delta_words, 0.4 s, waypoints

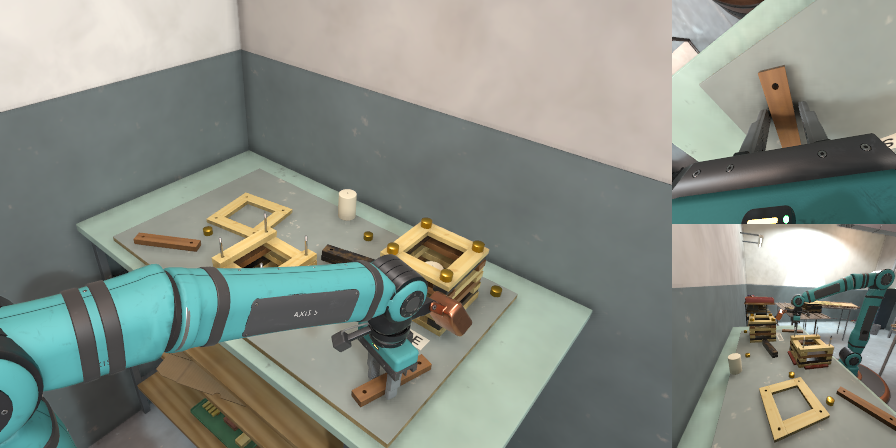R 101 759 608, 0 100 0, -54 0 84, 41. Base. Camera 789, 1 57 82, 100 -2 0

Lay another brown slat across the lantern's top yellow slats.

R right 0 tipaway 0 close 8
